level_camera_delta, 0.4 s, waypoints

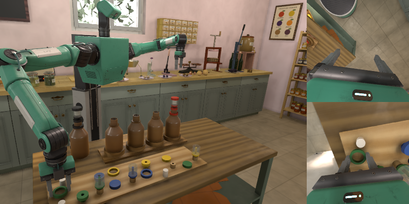R -322 546 610, 0 100 0, 85 0 52, 49. L 206 197 1581, 0 100 0, 41 0 91, 110. Base. Camera 578, 1 30 95, 100 -4 0

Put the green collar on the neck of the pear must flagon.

R549412559500500500490 L500500500500500500500 B500500500
